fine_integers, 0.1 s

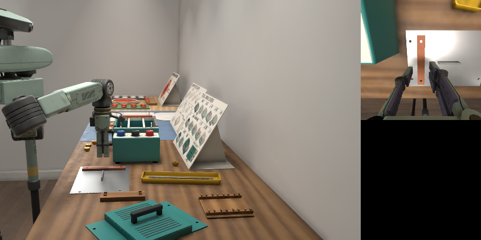R 492 101 81, 0 0 -100, 46 -89 0, 38. Base. Camera 1199 -1028 473, -32 93 -20, 94 33 2
49233,10050,8135,30511,7437,39,3842,0,0,0

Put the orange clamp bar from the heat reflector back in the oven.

49332,10068,7035,30512,7426,42,3840,13,-4,0
